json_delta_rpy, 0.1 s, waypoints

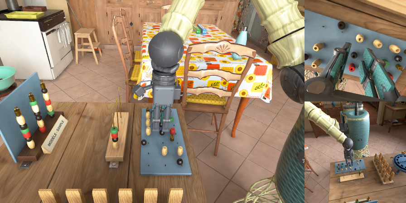R 531 -198 50, 0 0 -100, -6 -100 0, 29. Camera 613 266 427, -10 -84 -54, -100 9 4

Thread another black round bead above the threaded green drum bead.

{"arm": {"position": {"x": 1.0, "y": 0.7, "z": -15.0}, "rotation": {"roll": -0.3, "pitch": 0.0, "yaw": 0.4}}}
